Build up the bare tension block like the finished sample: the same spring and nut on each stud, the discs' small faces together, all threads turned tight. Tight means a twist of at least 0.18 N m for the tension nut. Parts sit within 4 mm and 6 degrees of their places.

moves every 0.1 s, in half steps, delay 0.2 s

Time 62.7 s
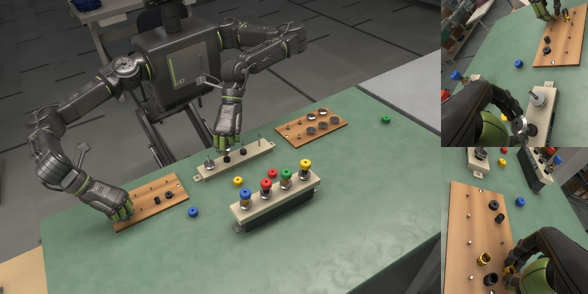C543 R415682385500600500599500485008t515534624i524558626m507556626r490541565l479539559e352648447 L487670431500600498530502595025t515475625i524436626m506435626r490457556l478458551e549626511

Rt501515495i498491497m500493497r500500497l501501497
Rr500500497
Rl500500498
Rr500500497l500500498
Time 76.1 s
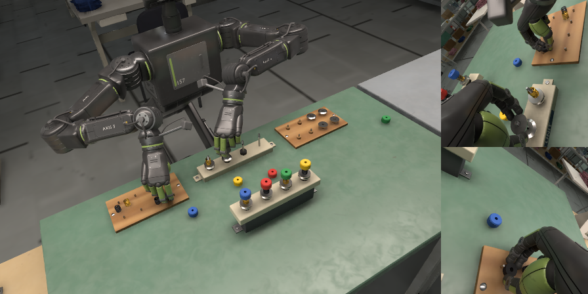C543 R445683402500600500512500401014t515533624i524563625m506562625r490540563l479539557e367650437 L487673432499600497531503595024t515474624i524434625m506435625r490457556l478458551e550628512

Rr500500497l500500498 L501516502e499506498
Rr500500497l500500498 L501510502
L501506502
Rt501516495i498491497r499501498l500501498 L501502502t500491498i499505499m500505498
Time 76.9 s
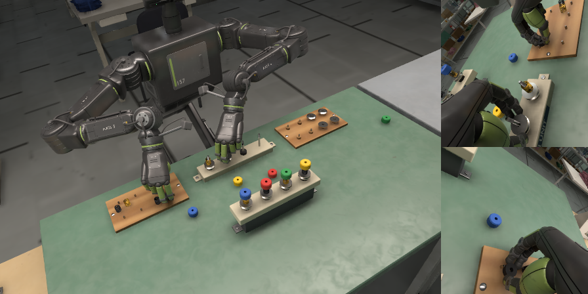C543 R445683402500600500512500401014t514533624i524562625m506562625r490541557l479540552e367650437 L488678432500600497531503595028t516476624i524433625m506434626r490457556l478458551e550629512

R502462504 L500484504r500503503l501503503
R504440505r500501499l500501499 L501470502t500503500i499496500m500495500r500501505l500501504
R509422505 L501452502m500499500r500501503l500501503
R524424516500498500500e536470482 L508434508r500499505l500499504
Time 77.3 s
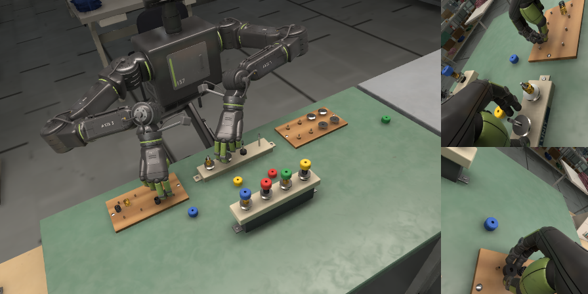C543 R445675402500600500512500401014t514533624i524562625m506562625r490542557l478541551e368648436 L488675432500600497531503595041t515481624i524425625m506425626r490459559l478460553e550628512

R549446533500490500500 L521420517r500501505l501501504
R570468546498480501500 L544436531r500501505l501501504
R577484551500472500500 L568472545
R579490551500466500500 L582498553
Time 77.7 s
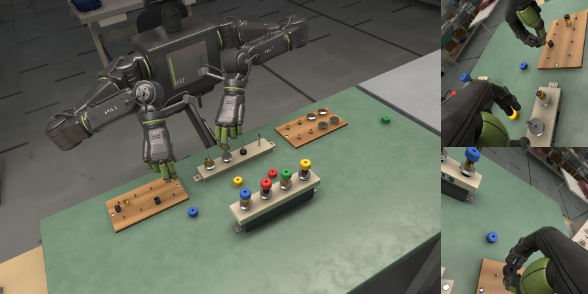C543 R456663409500600500522500402014t514533624i524562625m506562625r490542556l478542551e378643431 L494660436500600497531503595041t515481624i523425625m506425626r490460565l479461559e552622516

R579494551500464500500 L586508556e554516574
R577494551500466500500e556496488 L583508555e549516577
R577492551500466500500e557492490 L583508555e542516576
R576490550499466498500 L583510555503500501500
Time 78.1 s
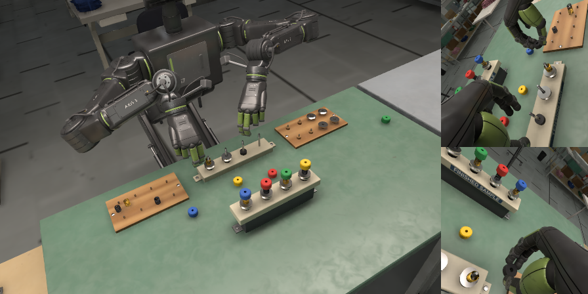C543 R471663419499600500543500410014t514533624i524562625m506562625r490542556l478542551e390643428 L510662446499600497531503595041t515481624i523425625m506425626r490460566l479461559e564625532

R576494550501464497500 L583512555
R578494549502464499500 L583510555
R579492551500466500500 L583508555
R577492551499466498500 L583510555e516516576
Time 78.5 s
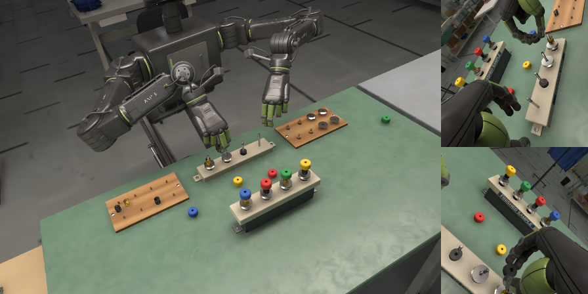C543 R488661429500600500565501424014t514533624i524562625m506562625r490542556l478542551e404642427 L528664458499600497531503595041t515481624i523425625m506425626r490460566l479461559e571630549

R574492550499466498500 L583508555e511512574
R571492547501466497500 L582508553
R568494545501464497500 L582508553502500499500
R555498535500466500500 L576514550
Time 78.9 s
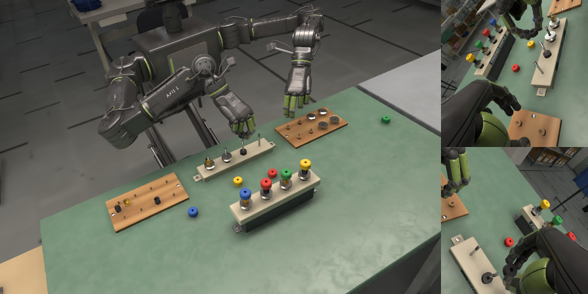C543 R504660440500600500582500443014t514533624i524562625m506562625r490542556l478542551e418642429 L547667470499600497531503595041t515481624i523425625m506425626r490460566l479461559e574634566

R536498523500468500500 L568524545
R520500515501474497500 L549532533
R508502508501480497500e500502500 L525530517
R502500504499488498500 L508524508
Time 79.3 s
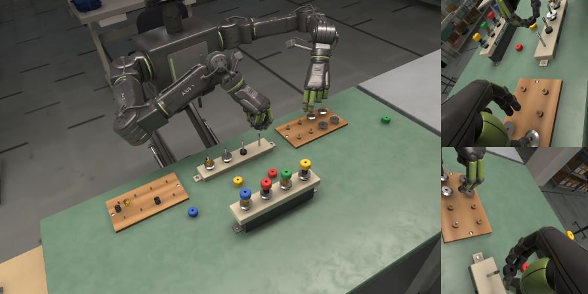C543 R514660446499600500593501464014t514533624i524562625m506562625r490542556l478542551e425643430 L562672479499600498531503595041t515481624i523425625m506425626r490460566l479461559e573638577

L499516503501500497500
L498508501
hold
hold
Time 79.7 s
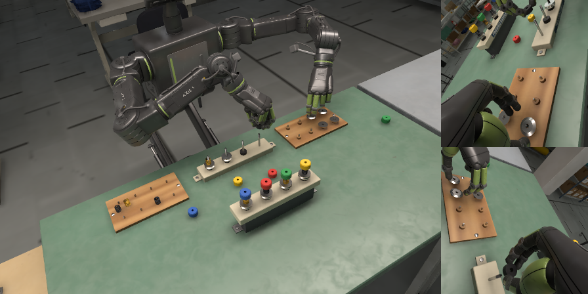C543 R514660446500600500595500469014t514533624i524562625m506562625r490542556l478542551e425642430 L563676480500600498531502595041t515481624i523425625m506425626r490460566l479461559e573639578

R497498499
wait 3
R493500499 L495498498
L493496499
R496498500
hold
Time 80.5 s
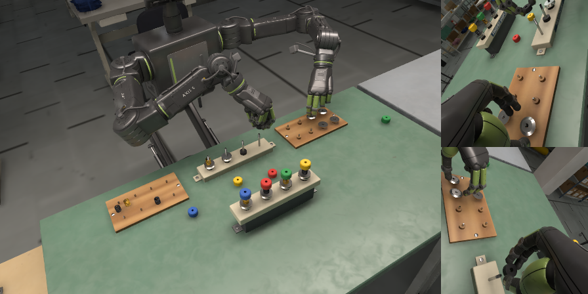C543 R514661446500600500595500469014t514533624i524562625m506562625r490542556l478542551e424643430 L563676480500600498531502595041t515481624i523425625m506425626r490460566l479461559e573639578

L498498501
hold
R496502502 L498504501
R496508502 L498510501
R496516502 L496518502
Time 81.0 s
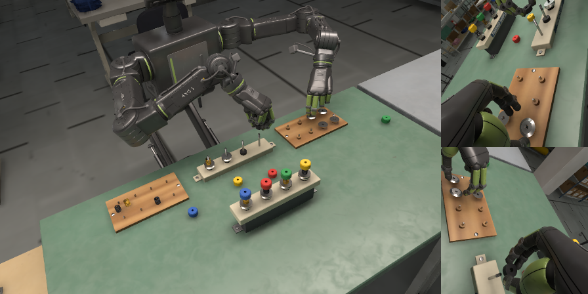C543 R514660446500600500595500469014t514533624i524562625m506562625r490542556l478542551e424643430 L563676480500600498531502595041t515481624i523425625m506425626r490460566l479461559e573639578

R496518502 L496526502
R496516502 L498526501
R496514502 L498518501
R497510499 L498508501
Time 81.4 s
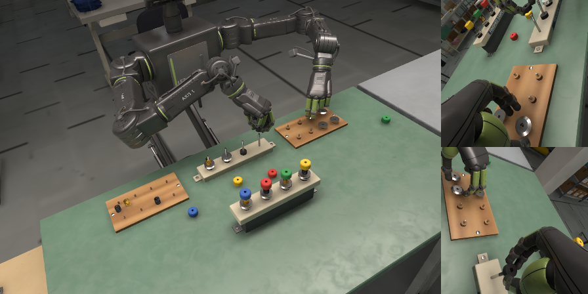C543 R514664446500600500595500469014t514533624i524562625m506562625r490542556l478542551e423645430 L563681480500600498531502595041t515481624i523425625m506425626r490460566l479461559e573641578

R497508499 L496504502
R498504501
R496504502 Lt500496500i500503500m500504500
Lt500495500i500505500m500506500
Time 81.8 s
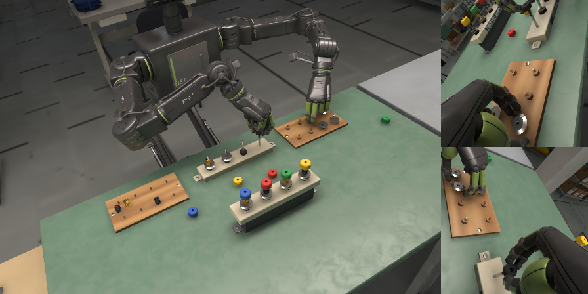C543 R514667446500600500595500469014t514533624i524562625m506562625r490542556l478542551e423646430 L563684480500600498531502595041t515481624i523425625m506425626r490460566l479461559e573641578

L497498499500502500500t500495500
Lt500496500i500505500m500506500
R498498501 L498498501t500496500i500505500m500506500
Lt500496500i500505500m500506500
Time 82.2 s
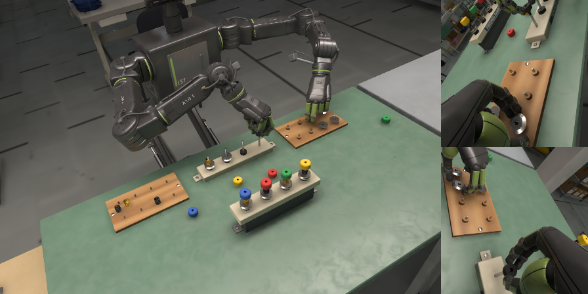C543 R514667446500600500595500469014t514533624i524562625m506562625r490542556l478542551e423647430 L563684480499600498531502595032t515477624i523430625m506431626r490460566l479461559e573642578

Lt499500500i500502500m500501499
Lt500494499i500502499m500504498r500500499
R498500501 Lt501487497i499505498m500507497r500500497l500500498
R498504501 Lt501481495i499508498m500510497l501500497
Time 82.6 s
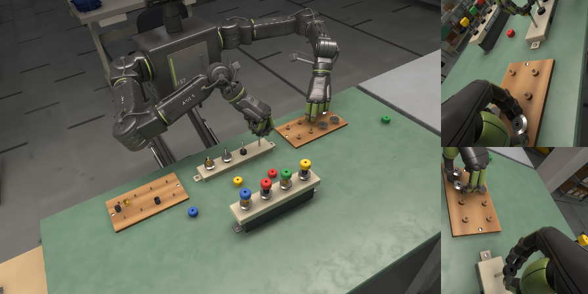C543 R514667446500600500595500469014t514533624i524562625m506562625r490542556l478542551e423647430 L563684480499600498532502595028t515476625i524433626m506434626r490460566l479461559e573642578

R496512502 Lm500510496r500500497
R496516502 Li499509498m500510496r500500497l501499497
R496518502 Lr500500497
R498522501 Lr500500497l500500498
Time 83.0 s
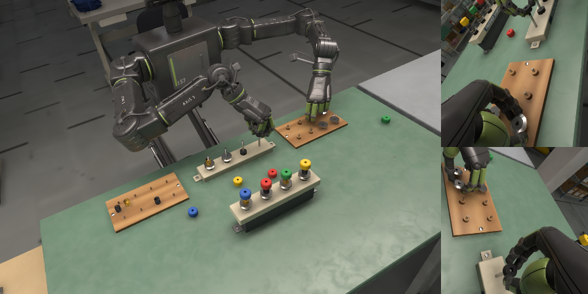C543 R514669446500600500595500469014t514533624i524562625m506562625r490542556l478542551e422648430 L563684480499600498532502595025t515474624i524433625m506434626r490460563l479461557e573642578

R497524499 Lr500500497l500500498
R498522501
R496520502 Lr500499498l500499498
R496520502
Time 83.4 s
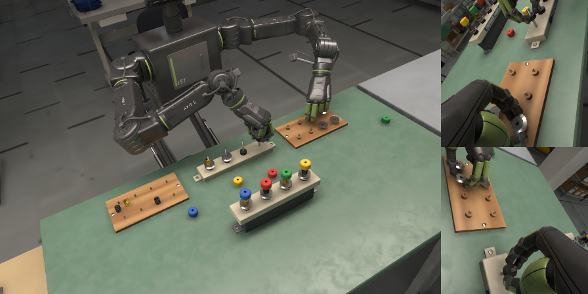C543 R514674446500600500595500469014t514533624i524562625m506562625r490542556l478542551e422651430 L563684480499600498532502595025t515474624i524434625m506435625r490460559l479460554e573642578

R496516502
R498512501 Lr500499499l500499499
R498508501
Rt502513496m500493497r500501500
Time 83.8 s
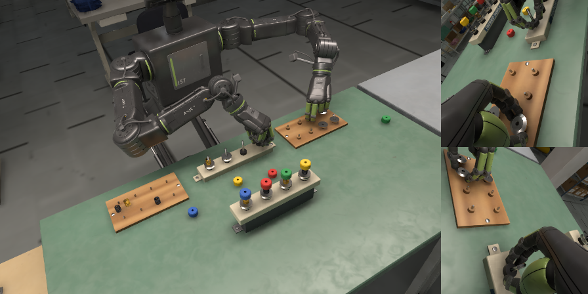C543 R514678446500600500595500469014t514533624i524562625m506562625r490542556l478542551e421654430 L563684480499600498532502595025t515474624i524434625m506435625r490459558l478459552e573642578

R496500502t501506499i499496499m500497499 L498494501t502483495r499499499
R496498502500502500500t500499500i500501500m500501500r500499500 L498490501
R496492502t500497500i500503500m500503500r500499500 L496470502e498486496
R498484501t500496500i500505500m500505500 L496448500e500482496
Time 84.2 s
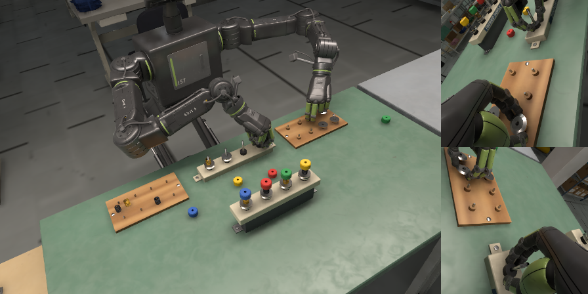C543 R514680446500600500595500469015t514532624i523562625m506562625r490543556l478542551e421654430 L563684480499600498532502595025t516474624i524434625m506435625r490458557l478459551e573641578

R498462501t501493500i500507500m500507500r500499504l500499503 L489424496e501476487
R497444499i500504500m500505500 L479412487e501472473
R490422493m500502500r500497504l501498506 L454426470e502474460
R478414485t500501500i500497500m500497500r500499507l501498507 L427458453e501478443
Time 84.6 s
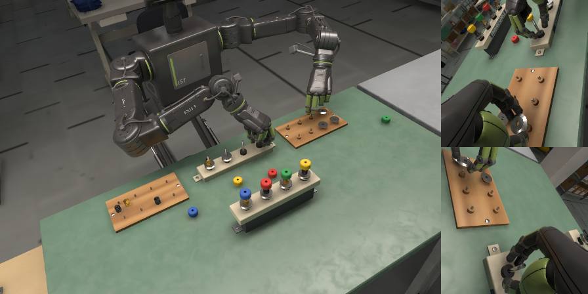C543 R514674446500600500595500468027t514526624i524569625m506569625r490541558l478541552e422650430 L562671479499600498532502595025t516474624i524434625m506435625r490458556l478459551e573636576

R452436471t501506499i500498500m500499500l501499505 L412480443e499480433
R425472454t500502500i500498500m500498500l500500503 L408488440e495478430
R411496445 L406492441
R408504444 L409490442
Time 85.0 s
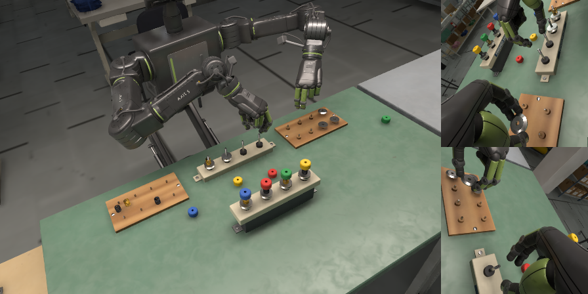C543 R507660442500600500595500468025t515528624i524567625m506568625r490540565l479539559e415644428 L547663469499600498532502595025t516474624i524434625m506435625r490458556l478459551e573631562

R411508447 L410492444
R411508447 L412490443498498501500
R411508447e407506512 L410490444e467478416
R411506445 L410490444e461476417
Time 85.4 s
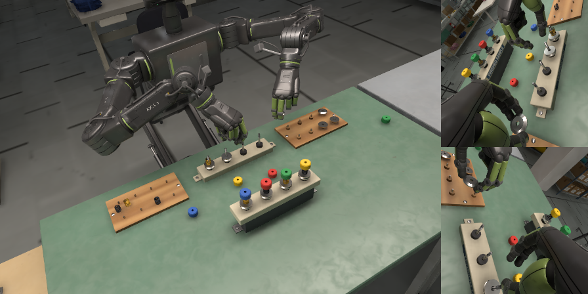C543 R488662430500600500595500468025t515527624i524567625m506567625r490540566l478539560e394648428 L527662456500600499532501595025t516474624i524434625m506435625r490458556l478459551e569628544

R411506445 L415492446e457478421
R412508445 L424492450
R413508446 L442496462t500483495i498510497m500509497r500499499
R414506448 L461498476
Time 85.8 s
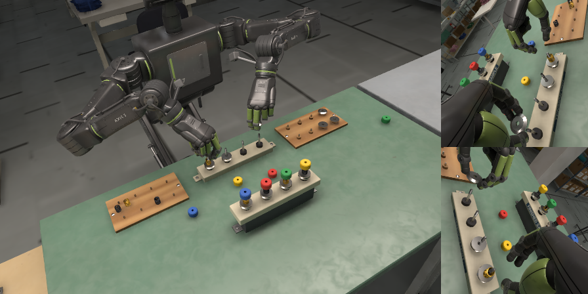C543 R469664417500600500595500469025t515527624i524567625m506567625r490540566l478539560e376648433 L508660444500600499531501595025t516474624i524434625m506435625r490458556l478459551e560623527

R414506448 L480500489
R414506448 L490502498
R420514452
R431524458
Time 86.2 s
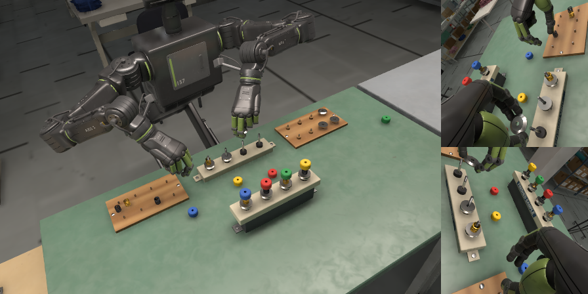C543 R450666405500600500595500469025t515527624i524567625m506567625r490540566l478539560e362648439 L501660438500600498531502595025t516474624i523434625m506435625r490457556l478459551e557623522

R452530471500498500500 L501498502
R477530486
R493524499
R499514503
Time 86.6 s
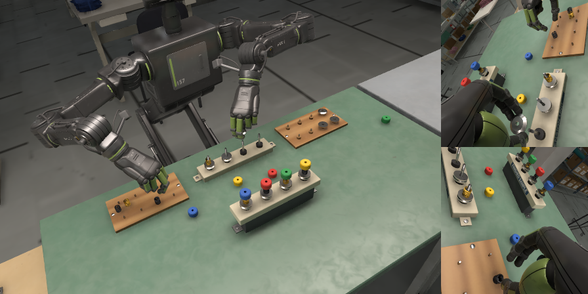C543 R437671397501600500595499469025t515527624i524567625m506567625r490540566l478539560e356649443 L500661438500600498531502595025t516474624i523434625m506435625r490457556l478459551e556623521

R499506503
hold
hold
hold
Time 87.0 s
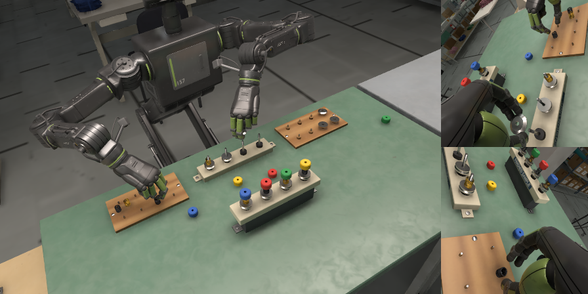C543 R436675397500600500595500469025t515527624i524567625m506567625r490540566l478539560e355649444 L500661438499600498531502595025t516474624i523434625m506435625r490457556l478459551e557623522

hold
R503496503
R504496505 L503498503
R504496505 L504498505
hold
R502496504
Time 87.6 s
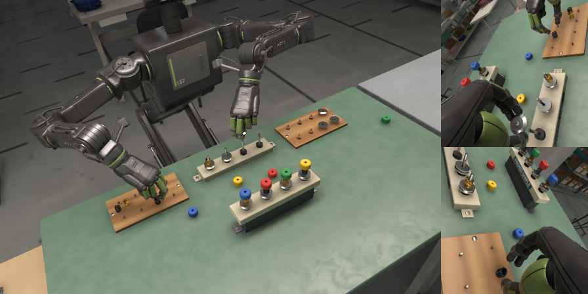C543 R437674397500600500595500469025t515527624i524567625m506567625r490540566l478539560e355649444 L501661438500600498531502595025t516474624i523434625m506435625r490457556l478459551e557623522

hold
hold
R501504502 L501504502
R501512502 L502510504
R501522502 L502516504
